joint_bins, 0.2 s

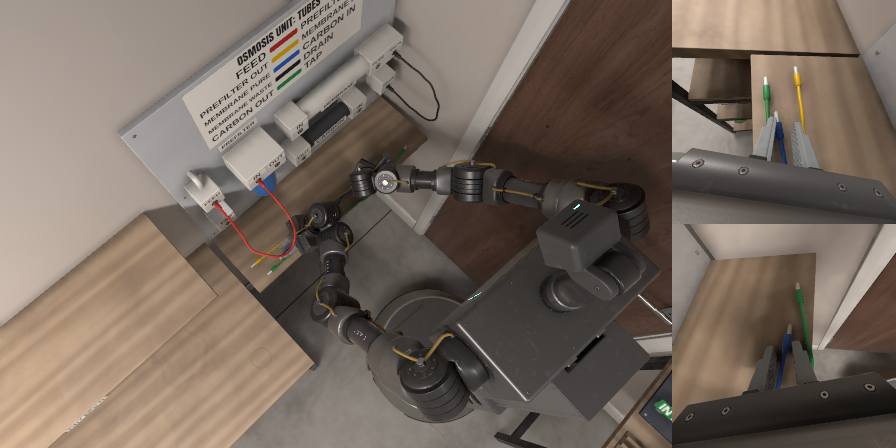R joints 45 -4 -63 43 -11 -93 -53, 612 -150 876, 25 -63 -73, -93 -36 0, 23. L joints 39 9 -67 57 39 -100 -93, 586 270 881, 14 67 -73, 98 -21 -1, 22. Torso joints 915. Base. Camera 195 398 2321, 23 -20 -95, -64 -77 1

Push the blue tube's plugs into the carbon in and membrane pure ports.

129 127 128 126 128 129 128 54 127 125 131 122 126 133 129 52 128 128 128 128
